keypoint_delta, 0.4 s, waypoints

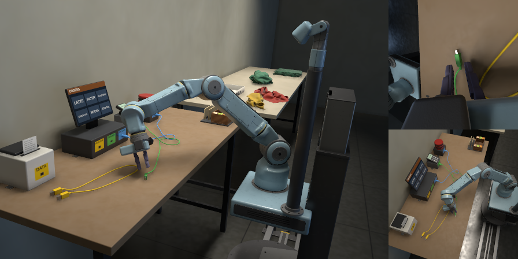R -149 532 1181, 30 89 -34, -95 30 -5, 20. Base. Camera 583, 2 31 95, 100 -6 0

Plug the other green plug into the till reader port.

R500525496499501500499500500 B500500500
